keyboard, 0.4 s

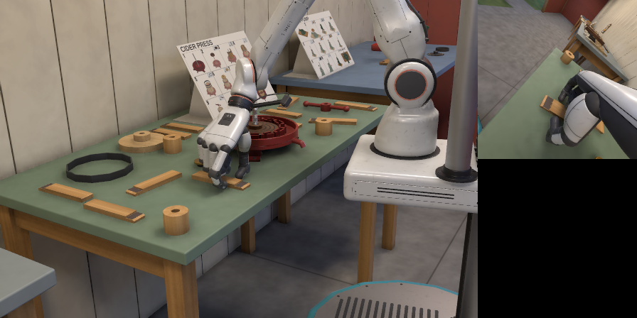R -38 542 1297, -2 100 -2, -55 -2 -83, 28, tips 23 32 154, 23 101 157, 9 62 105, -14 57 94, -30 56 84. Base. Camera 1302, -1 34 94, 100 3 0

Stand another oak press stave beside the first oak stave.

> f4
